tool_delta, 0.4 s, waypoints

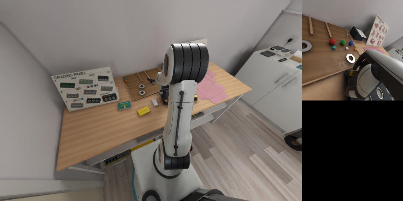R 113 697 672, 0 100 -1, 41 0 91, 19, tips 24 38 155, 24 96 156, 9 62 105, -14 57 94, -30 55 85. Base. Camera 732, 0 78 63, 100 0 0

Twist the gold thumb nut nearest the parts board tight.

R500500501500500500494t501504500i501495500m500500500r500500499l500500500 B500500500
